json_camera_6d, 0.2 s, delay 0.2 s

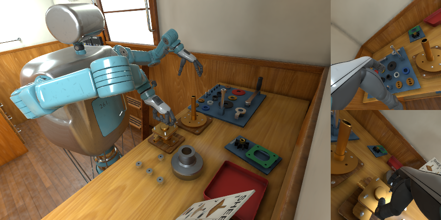R -5 62 753, 9 84 53, 75 30 -59, 29, tips 16 16 107, 16 78 107, 6 43 74. L 137 -204 959, 9 84 54, -94 -9 31, 96, tips 15 12 123, 21 -106 124, 4 -106 125. Base. Camera 1397, -9 -84 -54
{"right": {"position": [-0.005, 0.062, 0.753], "rotation": [0.653, -0.454, 0.606, 0.752, 0.296, -0.589], "gripper": 0.029, "thumb": [0.016, 0.016, 0.107], "index": [0.016, 0.078, 0.107], "middle": [0.006, 0.043, 0.074]}, "left": {"position": [0.137, -0.204, 0.959], "rotation": [-0.313, 0.535, -0.784, -0.945, -0.093, 0.314], "gripper": 0.096, "thumb": [0.015, 0.012, 0.123], "index": [0.021, -0.106, 0.124], "middle": [0.004, -0.106, 0.125]}, "base": [0.000, 0.000, 0.000]}

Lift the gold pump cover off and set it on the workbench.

{"right": {"position": [-0.002, 0.084, 0.765], "rotation": [0.654, -0.454, 0.606, 0.752, 0.296, -0.590], "gripper": 0.030, "thumb": [0.016, 0.016, 0.106], "index": [0.016, 0.078, 0.107], "middle": [0.006, 0.043, 0.075]}, "left": {"position": [0.137, -0.204, 0.959], "rotation": [-0.313, 0.535, -0.784, -0.945, -0.093, 0.314], "gripper": 0.096, "thumb": [0.015, 0.012, 0.123], "index": [0.021, -0.106, 0.124], "middle": [0.004, -0.106, 0.125]}, "base": [0.000, 0.000, 0.000]}
